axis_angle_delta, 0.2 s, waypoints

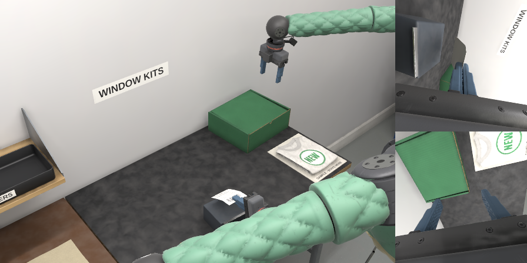R 836 -212 354, 7 0 -100, -100 -1 -7, 74. L 544 236 164, 97 -9 -24, 24 -2 97, 0. Base. Camera -202 983 1223, 63 -50 -59, -63 -78 -2

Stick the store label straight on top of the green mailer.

right position: 0.0 0.0 0.0; rotation: 1.00 -0.05 -0.02 0.1
left position: 0.0 -0.1 0.0
base: 0.0 0.0 0.0
